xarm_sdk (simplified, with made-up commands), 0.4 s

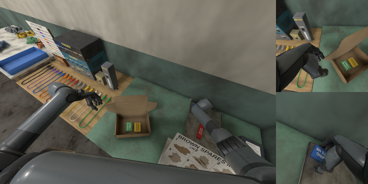R 605 -460 804, 0 -1 -100, 76 -65 0, 71, tips 17 4 124, 28 94 124, 6 89 125, -16 90 121. L 401 297 1039, -29 -44 -85, -94 -4 34, 38, tips 17 -20 123, 26 -74 125, 6 -74 124, -15 -74 121. Base. Camera 124 9 1589, 60 7 -80, 12 -99 0
right.set_servo_cartesian([604.6, -460.5, 804.3, 179.7, 0.6, 49.5])
right.set_gripper_position(632)
right.move_thumb(17.2, 4.0, 123.6)
right.move_index(27.9, 94.3, 124.0)
right.move_middle(5.6, 89.3, 124.6)
right.move_ring(-16.5, 90.0, 120.7)
left.set_servo_cartesian([401.1, 296.6, 1039.4, 157.9, -23.8, -78.1])
left.set_gripper_position(336)
left.move_thumb(16.9, -19.7, 123.4)
left.move_index(26.0, -74.0, 124.6)
left.move_middle(5.6, -74.3, 124.3)
left.move_ring(-15.0, -74.5, 121.0)
base.move(0.0, 0.0, 0.0)

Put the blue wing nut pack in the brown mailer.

right.set_servo_cartesian([595.1, -453.7, 793.6, 180.1, 0.7, 49.4])
right.set_gripper_position(503)
right.move_thumb(17.2, 6.9, 123.6)
right.move_index(27.0, 90.1, 125.1)
right.move_middle(5.6, 86.4, 124.6)
right.move_ring(-16.5, 87.0, 120.7)
left.set_servo_cartesian([400.8, 296.8, 1039.5, 157.9, -23.8, -78.1])
left.set_gripper_position(338)
left.move_thumb(16.9, -19.2, 123.6)
left.move_index(25.9, -73.4, 124.7)
left.move_middle(5.6, -74.4, 124.2)
left.move_ring(-15.4, -74.3, 121.0)
